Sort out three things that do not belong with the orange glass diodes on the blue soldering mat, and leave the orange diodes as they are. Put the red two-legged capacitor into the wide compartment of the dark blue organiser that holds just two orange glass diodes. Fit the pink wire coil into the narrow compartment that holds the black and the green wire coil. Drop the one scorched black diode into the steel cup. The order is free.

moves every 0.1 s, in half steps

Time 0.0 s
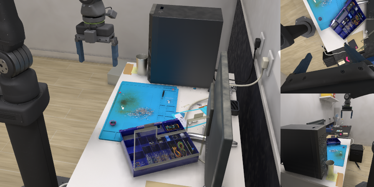C535 R465624475503600494595495468110

R500500500500500500460
R501514506502508497460
R503534514504520493460
R504558524506534487500
R506576530509542482460
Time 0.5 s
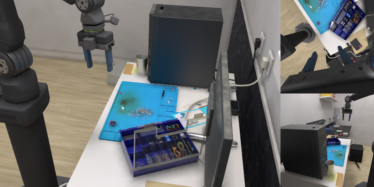C535 R465633478509600496587490452070

R507586533511550479474
R509590534511554479500
R508594536511554479500
R508594536511552479500
R508592536513554477500
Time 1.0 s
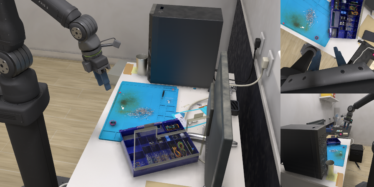C535 R468658488527596497551484416044

R509590534513554477500
R509592534513554477500
R507590533513552477500
R507590533514552478500
R507592533514554478500
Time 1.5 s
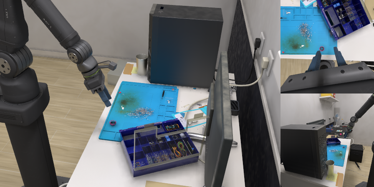C535 R470682496543590491501490401044

R507590533513552480500
R505586532510550480500
R505572525508544484500
R503556521506534487500
R502532511503520492500
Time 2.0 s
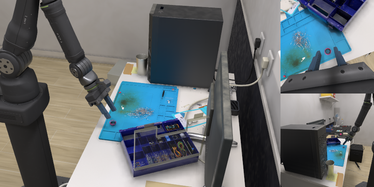C535 R471702503550584479462500408044

R501514506
hold
hold
R502504501
R507520500
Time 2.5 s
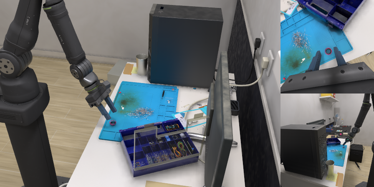C535 R471703503550584478461500408044

R513538499
R511542498
R506532499
R501518498
R500506500
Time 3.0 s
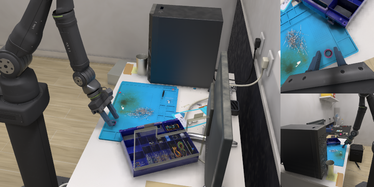C535 R473711503550584478461500408044

hold
hold
R500500500500500500480
hold
hold
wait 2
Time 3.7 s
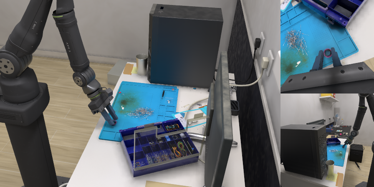C535 R473711503550584478461500408027

hold
R500498500500502500500
R505482496500506500500
R509464494500512500500
R515452491501516498500
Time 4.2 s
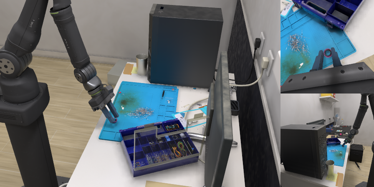C535 R474706502549584476455500411027

R522452488502518497500
R533456483503518495500
R541462481503518495500
R551470476503520495500
R556478472503522495500
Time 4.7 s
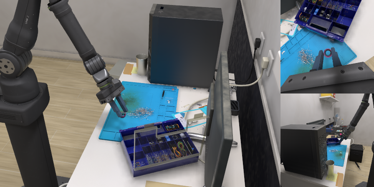C535 R485696497548582470440505420027

R560484470503522495500
R563486469502522494500
R567488467502524494500
R571486465503526495500
R577484462503528495500
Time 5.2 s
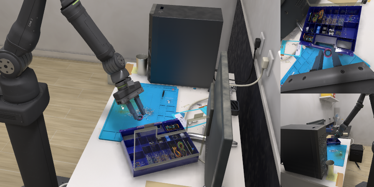C535 R502692488544581462424510435027

R585482457503532495500
R592490455505534496500
R596498455505536496500
R592510457505534496500
R583520461505530496500
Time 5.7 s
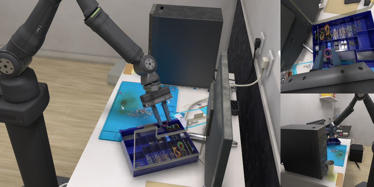C535 R527692476533582453409515462027

R568526465505526496500
R547524476504520498500
R525514488501510498500
hold
hold
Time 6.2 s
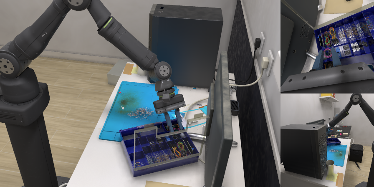C535 R535696472528583451405517473027

R500500500
hold
R499502502
R498504506
R499506509
R498508506501498498500
R498508503
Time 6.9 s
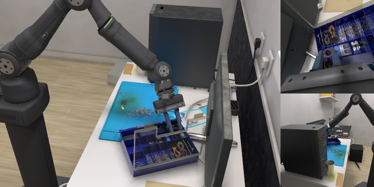C535 R535697473529582452405517473027

R499508502
R500508500
R500506500
R498506499
R498504499499500502500
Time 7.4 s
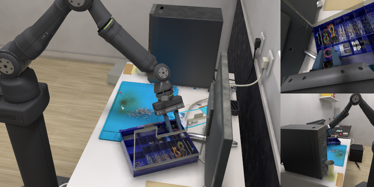C535 R535699473530583452406518472027

R498504499499500504500
R501506503498500506500
R502506501497500512500
R504506501495500516500
R504508501495500516500
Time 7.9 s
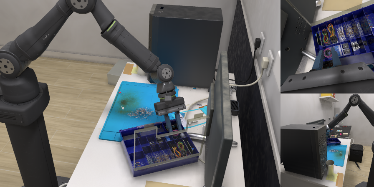C535 R535701473522584450404509472027

R503506502496500514500
R502504501496500509500
hold
R500500500500500500500
hold
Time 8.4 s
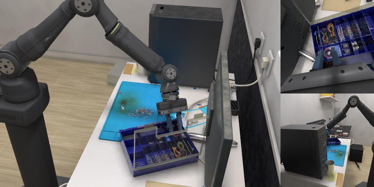C535 R535702474517584448404502472027

R500498500500500500510
R500498500500500500509
R500500500
hold
R499498502
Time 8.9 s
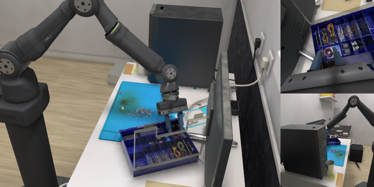C535 R535702474517584448404502472036

R495478511500498500500
R486458525499496497500
R468456549498492499500
R452468569499490502500
R443480584501486503500
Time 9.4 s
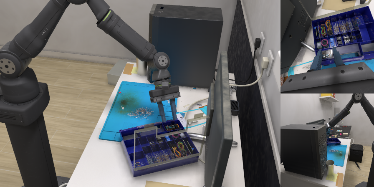C535 R528693486520583449406502466036

R438492588501484503500
R438500591501482503500
R438506591502482501500
R440508588502484501500
R441506591500484500500
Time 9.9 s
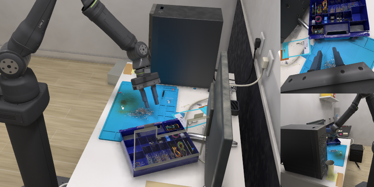C535 R511693510528584453413501451036

R440506592500484500500
R440508588501484503500
R441508591501484503500
R442506589500484500500
R439506589500484500500
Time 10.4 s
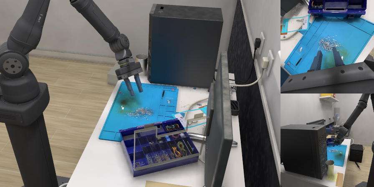C535 R496695534535583457421501438036

R439508589500484500500
R442510589500484500500
R442512589500482500500
R445524584502484501500
R452534574502486501500
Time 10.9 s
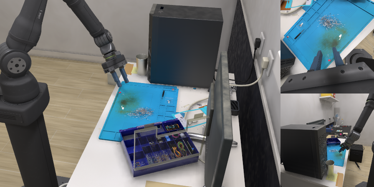C535 R480699557541583463431501427036

R463540557501488503500
R473538537501490503500
R488526518
R496510507
hold
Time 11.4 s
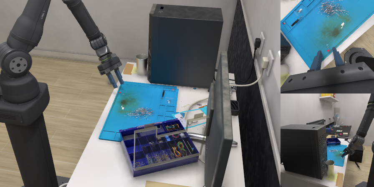C535 R476705565542584465436500424036

R500498500
R501502498500500500485
R507520493500508500500
R512538489500514500500
R510540492
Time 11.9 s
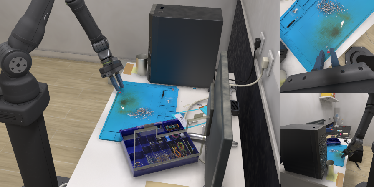C535 R477711563540584462431500428021

R505534496500504500500
R503520499
hold
R501502498
hold
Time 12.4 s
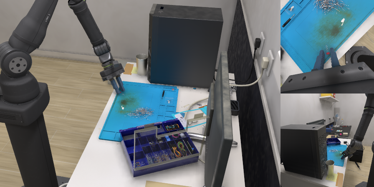C535 R478714563539584462430500428021

hold
hold
hold
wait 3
R500500500500500500487
hold
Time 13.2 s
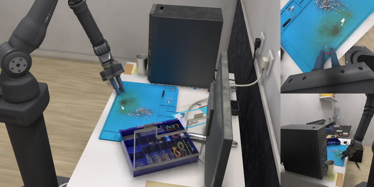C535 R478714563539584462430500428021

hold
hold
hold
hold
R501492498500500500497
R502474494500502500500
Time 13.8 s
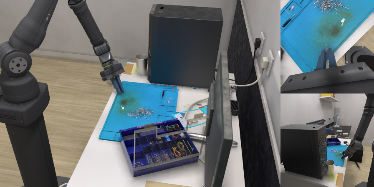C535 R478713563539584462430500428010

R502454482503506499500
R505438463503510499500
R510440440502512501500
R512454415501514503500
R515472400502516504500
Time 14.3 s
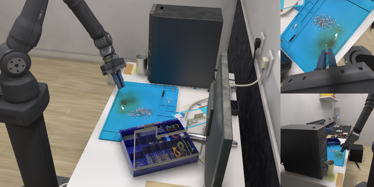C535 R480700550535585461424501435010

R517480394502516504500
R517484394502514504500
R517488394503514502500
R516488396502514501500
R517488394502516501500
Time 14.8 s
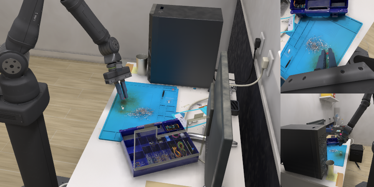C535 R484696522527587459416501445010

R517486397502514501500
R518486392502514501500
R517486394502514501500
R518486395502514501500
R517490394500514500500
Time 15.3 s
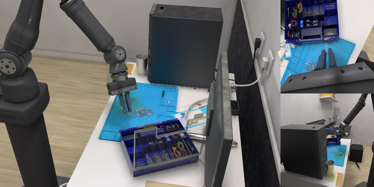C535 R488692493521589458410501457010

R517496394500514500500
R516504398502514501500
R517516401501514503500
R514526416501512503500
R510528433502510501500
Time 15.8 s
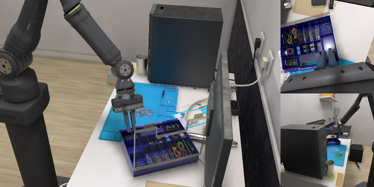C535 R492695467514589458405500469010

R506520454502506501500
R504510479
R503502495500502500500
R499500502
hold
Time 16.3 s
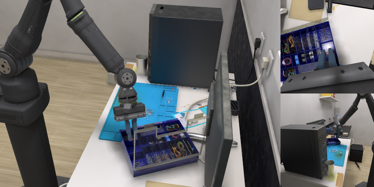C535 R493698461512590458404500472010

R500508500
R502526497
R504542493500502500500
R503550495
R502550497
